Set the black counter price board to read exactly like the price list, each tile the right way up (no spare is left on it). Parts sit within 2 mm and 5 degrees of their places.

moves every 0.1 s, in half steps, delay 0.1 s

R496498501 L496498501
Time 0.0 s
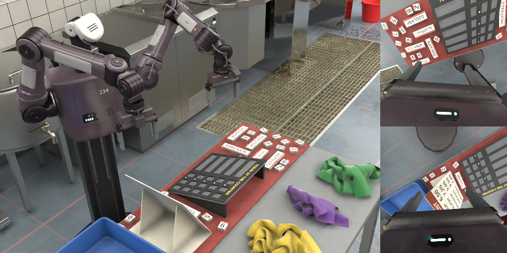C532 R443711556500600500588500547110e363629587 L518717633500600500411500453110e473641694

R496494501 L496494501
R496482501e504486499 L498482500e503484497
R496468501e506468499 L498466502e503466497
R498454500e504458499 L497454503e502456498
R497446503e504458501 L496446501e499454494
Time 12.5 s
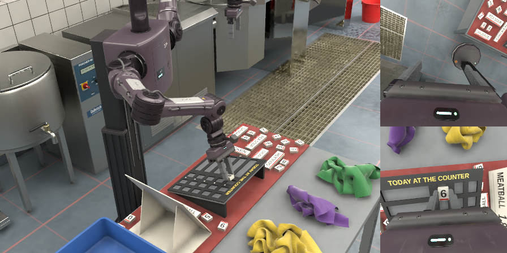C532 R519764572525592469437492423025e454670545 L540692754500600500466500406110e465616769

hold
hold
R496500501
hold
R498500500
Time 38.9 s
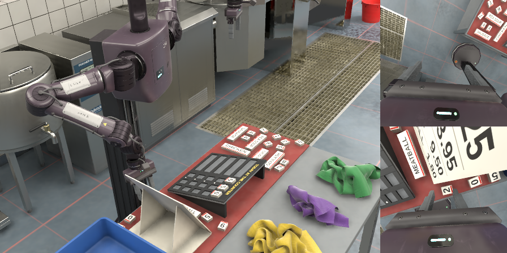C532 R442776561519597482426502432045e362671572 L540691754500600500466500406110e466616769

R496522499496488499500
R500514500
R498506500500500500500
hold
hold
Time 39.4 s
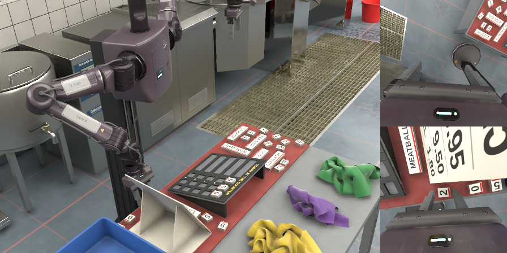C532 R441780561520596481432500426045e362671571 L540691753500600500466500406110e466616769

hold
R500508500500498500500
R502518500e514502480
R500522498e517498476
R498520498500500500478e519494475
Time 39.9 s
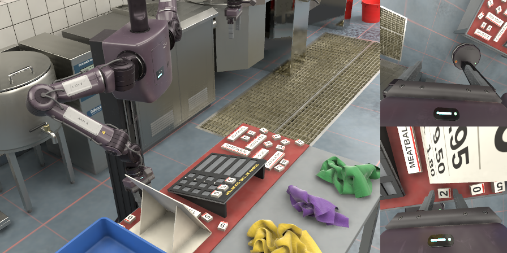C532 R441783561520596482433500426045e364671569 L540691754500600500466500406110e466616769

hold
hold
hold
hold
hold
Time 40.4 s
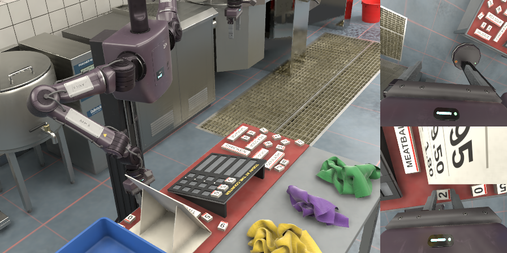C532 R441785561520596482433500426033e366670566 L540691753500600500466500406110e466616769

hold
R500488500
R500476502
R505468511502504500500
R513464520506512499500
R534472531510524500500
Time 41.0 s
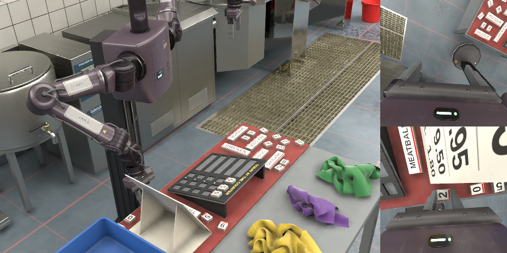C532 R442779562520596482431501428033e365669568 L540691753500600500466500406110e466616769

R554484539511536502500e562538428
R567488524509546502500
R575484505504550499500
R577478497499554496500
R575474495494556493500
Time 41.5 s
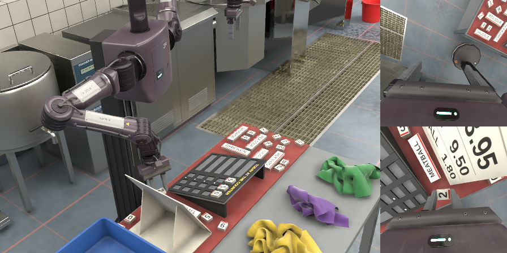C532 R457775568515597483411506455033e384676550 L540691753500600500466500406110e466616769

R571472498494558491500
R572472502493558489500
R573474504491560488500
R573474506489560488500e658482501
R572472508487558489500e660466519
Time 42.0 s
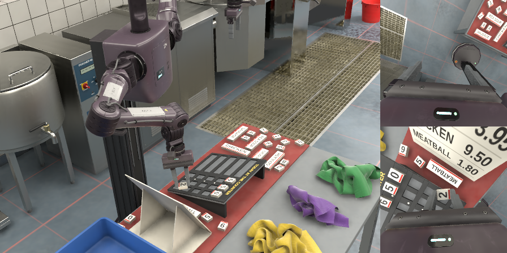C532 R480767568510595469402515512033e433672539 L540691753500600500466500406110e466616769

R568472509485556489500e654446538
R564476510487552487500e630442550
R559480507489546486500e598456549
R546496502491534488500e571472543
R530516497496522491500e548486532
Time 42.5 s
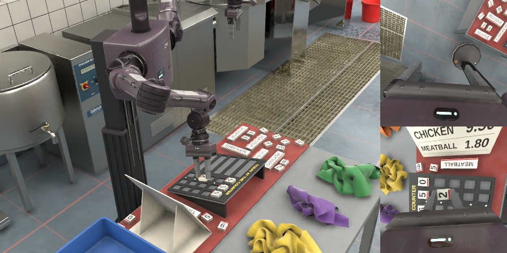C532 R497761570503590456418528551033e461661549 L540692754500600500466500406110e465616769

R518524496499512494500e529494520
R507520494e520496516
R501512496e510498508
R500504498
hold
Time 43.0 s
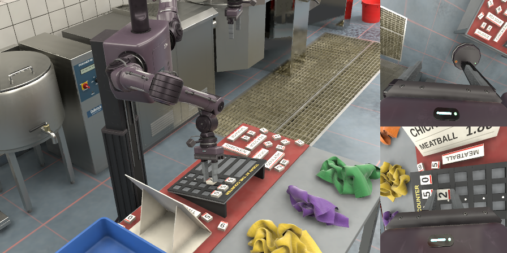C532 R502766569502588453426533559033e469659555 L540691754500600500466500406110e465616769

hold
R500510498
R501518496500498502500
R501518494
R499512496
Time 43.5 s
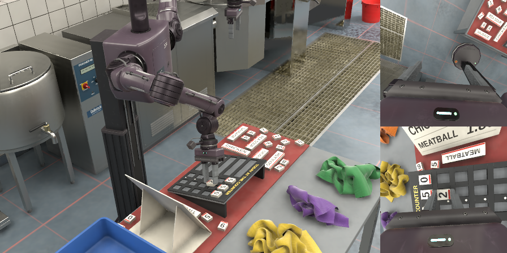C532 R503768569502589453425532558033e470660555 L540692754500600500466500406110e465616769

R498508502502500500500
R497504507506500499500
R498504502514498499500
R500506500518496500500
R500506500514496499500
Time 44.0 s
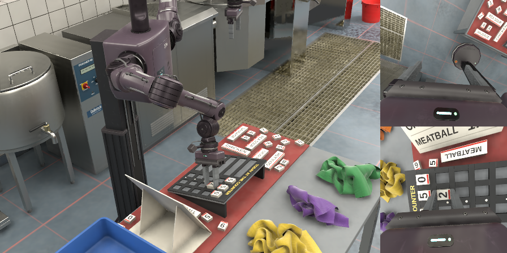C532 R503771569502591459424528559033e465661551 L540692754500600500466500406110e465616769

hold
hold
hold
R500500500
L498498498
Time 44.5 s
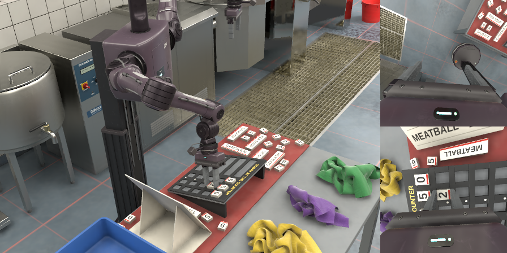C532 R503771569502593463424526559033e464661550 L540692754500600500466500406110e466616769

hold
hold
R498500500
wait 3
R498500500500500500510
R498500500500500500505
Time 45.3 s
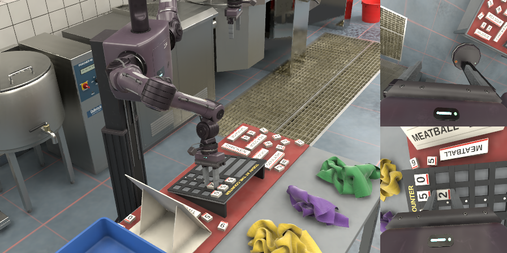C532 R503771568503593463424526559033e464661550 L540691754500600500466500406110e465616769

hold
hold
hold
hold
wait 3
R498498498
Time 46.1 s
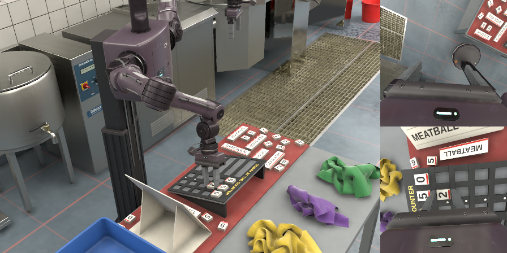C532 R503771569502593463424526559038e464661550 L540692754500600500466500406110e465616769

R498496498
R496490501
R494482501
R495468495504498499500
R496458484512496499500
R502460463520492499500
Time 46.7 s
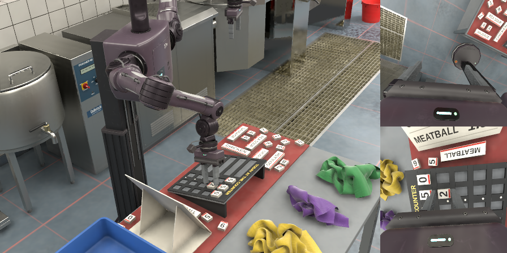C532 R503767568503593464423525559038e461659549 L540692754500600500466500406110e465616769

R507468443526488498500e401508463
R513478429532486497500e400528467
R515486423536486496500e415538476
R515496421536484494500
R516508425534484494500
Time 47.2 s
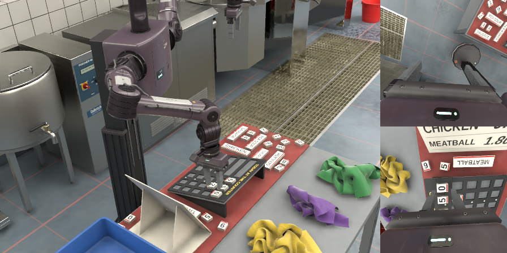C532 R506759553507599491417511555038e436662540 L540691753500600500466500406110e465616769

R518522428531486493500
R518538434529486491500e525526500
R513554448523488493500e537532502
R508562463515492494500
R503558479507496496500
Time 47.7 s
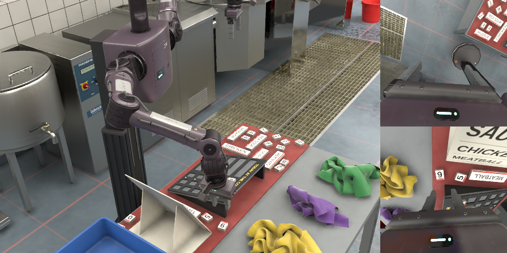C532 R511768534511597521411500545038e437669540 L540691753500600500466500406110e466616769

R500550492
R498534500
R498518502
R498508500
R498502500500500500500
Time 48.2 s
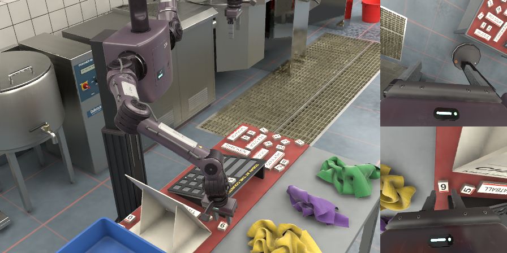C532 R511780531512596525410500544038e443674541 L540691753500600500466500406110e465616769

hold
hold
R498508500500502500500
R496516499
R496520501
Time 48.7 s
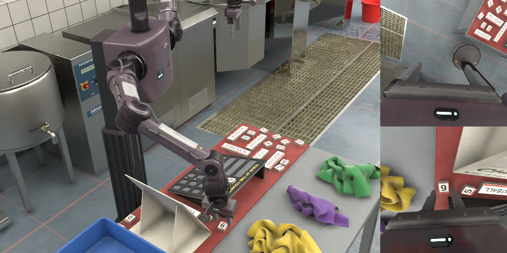C532 R511781531512596525410500544038e443675541 L540691753500600500466500406110e465616769

R498518500500500500478
R498510500
hold
hold
hold
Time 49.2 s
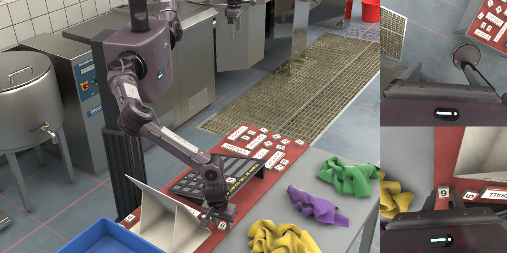C532 R511785531512596525410500544038e444677541 L540691753500600500466500406110e465616769

hold
hold
R498486500
R498472500
R490452502498494498500
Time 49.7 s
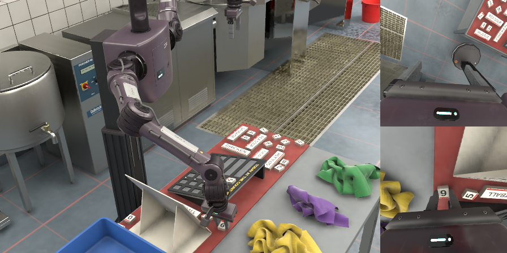C532 R511784531512596525410500544025e444676541 L540691753500600500466500406110e465616769

R479438505495486497500
R460436515489472496500
R444442525483456496500
R441454538481446496500
R446466549481442498500
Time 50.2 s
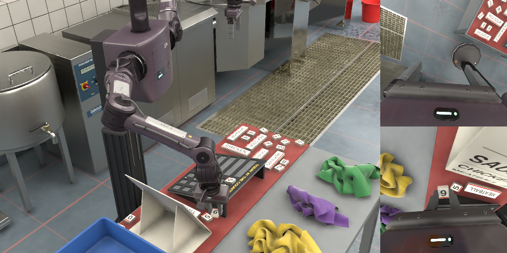C532 R503769533511598519403506524025e430669539 L540691753500600500466500406110e465616769

R454476560482440500500
R465482570482440502500
R473486578482442504500
R478490583482444504500
R488494589485446506500
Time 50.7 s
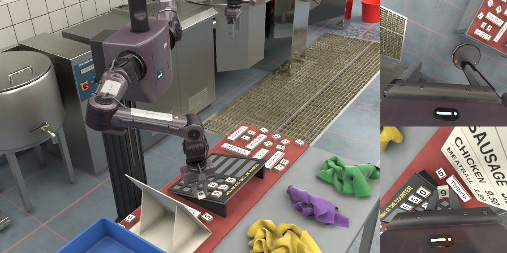C532 R492763550504600505406505467025e420668539 L540691753500600500466500406110e466616769

R494500592487448507500
R502506588489454507500
R507512576491462506500
R511522555495474503500e574492512
R510530533497484503500
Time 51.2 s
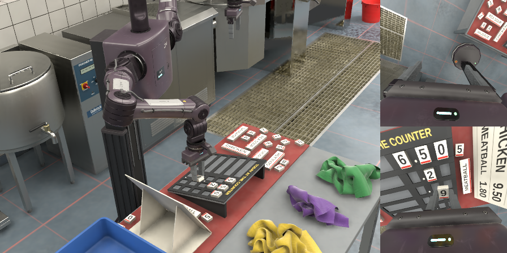C532 R491763574499600492431494428025e436666540 L540691754500600500466500406110e466616769

R507526511498492500500
R502520502
R500510498
hold
R498500500
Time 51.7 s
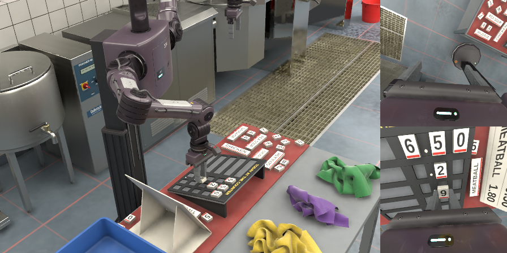C532 R493770578499600491437492423025e445667541 L540691753500600500466500406110e465616769

hold
hold
hold
R499508496
R503516493
R503516493
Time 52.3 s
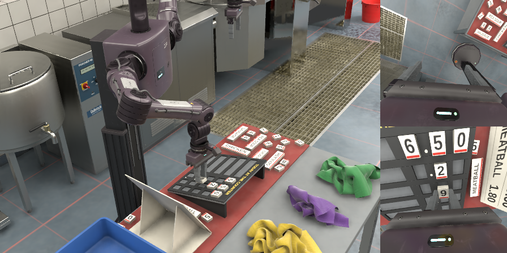C532 R493771578499600491436492423025e445667541 L540691754500600500466500406110e465616769

R502512498
R498508502502500500500
R497504505506498501500
R498504502512498499500
R500506498518496498500
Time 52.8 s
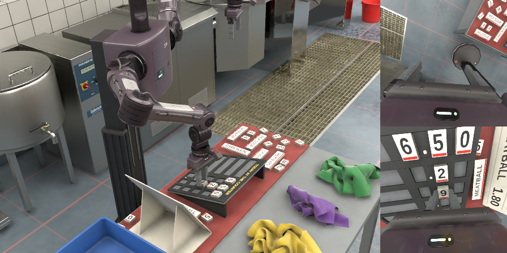C532 R494774577498600494437494422025e444669541 L540691754500600500466500406110e465616769

R500504498
R500502498504500499500
hold
hold
R498500500
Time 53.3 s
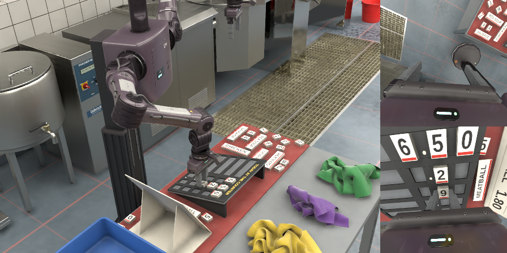C532 R494774577499600501438500421025e441669540 L540691754500600500466500406110e466616769

hold
hold
hold
R498498500
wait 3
R498500500500500500510
R498500500500500500505
hold
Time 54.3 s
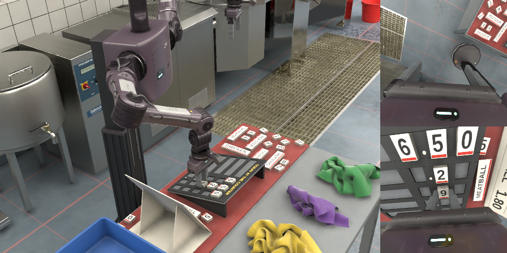C532 R494774577499600501438500421025e441669540 L540691753500600500466500406110e465616769

hold
hold
R496492501
R495482503500500500513
R484476502498506500500
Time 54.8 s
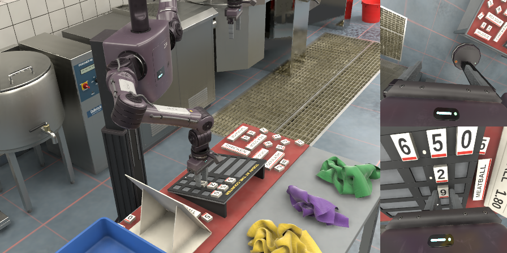C532 R493773577499600501438500421030e441669540 L540691753500600500466500406110e465616769

R465474500496514501500
R441482495492526500500
R422498489487540499500
R409510486485548499500
R404514485485550497500
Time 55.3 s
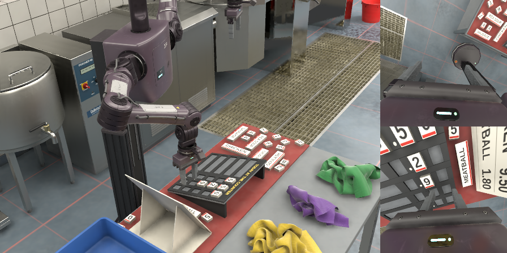C532 R479770576499600494421495439043e430669539 L540691754500600500466500406110e465616769

R404518485485552495500
R404522485487554495500
R404526483488552492500
R403526481490552490500e383508537
R401520480493550487500e363480558
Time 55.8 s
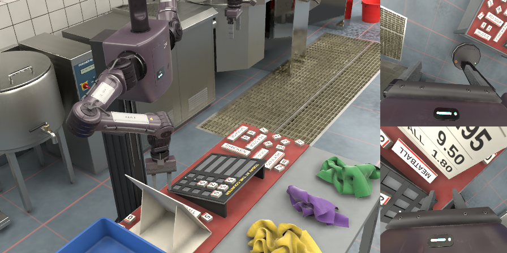C532 R453776571499598482401496486043e404675541 L540691753500600500466500406110e466616769

R402512473496548484500e357448582
R405502460501544485500e366430607
R409492445507540484500e388430618
R418488429515534484500e420444607
R430486418520528487500e458468569
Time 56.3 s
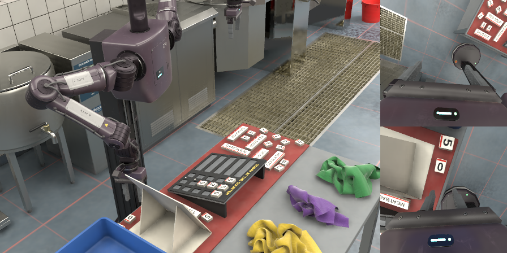C532 R425777556505599485406509532043e365659570 L540691754500600500466500406110e466616769

R449490413523526493500e490492519
R468498415524524499500e512512479
R487506427521520503500
R498514445515516505500
R501520467509510504500
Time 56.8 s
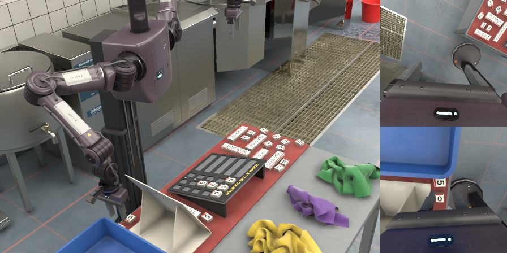C532 R418777536505600503414503551043e366660569 L540691753500600500466500406110e466616769

R499520488505506503500
R498514498
R498506502
hold
hold
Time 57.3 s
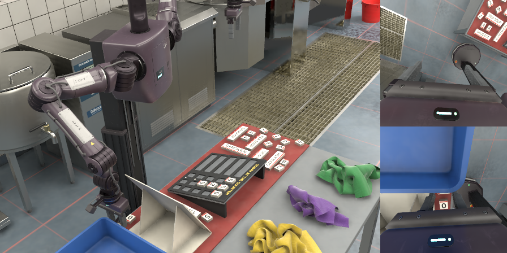C532 R418781533504600506416500554043e370663562 L540691753500600500466500406110e466616769

hold
hold
R496508501
R496518501500498500500
R498522500
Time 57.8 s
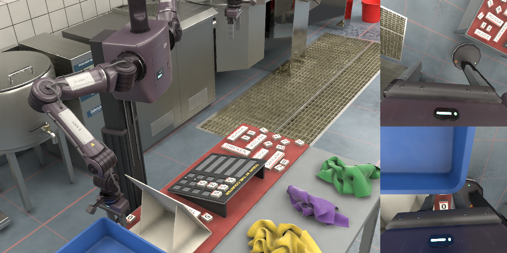C532 R418783533504600506416500554043e371663561 L540691753500600500466500406110e466616769

R498520500500500500481
R498510502
hold
R498498502
hold
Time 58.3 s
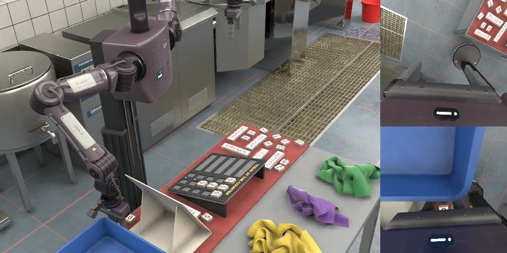C532 R418786533504600506416500554033e373664560 L540691753500600500466500406110e466616769

hold
R498496500
R498488500
R498476502498498498500
R498466511497494497500e474490529
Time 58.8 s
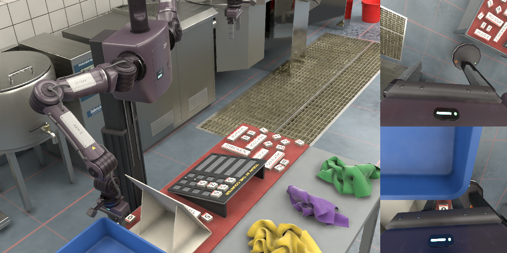C532 R418784533504600506416500554033e372664560 L540691753500600500466500406110e466616769

R496460519495488495500
R498470535488478491500
R500484555481466488500
R508492570475458489500
R519496576470456495500
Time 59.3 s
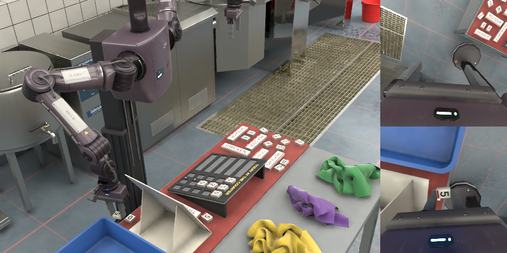C532 R418777543511599496406512533033e364658572 L540691753500600500466500406110e466616769

R534498576471454500500e502470510
R547498571473452506500
R559502558478450513500
R568504548484448518500
R576504536488444521500e568560402
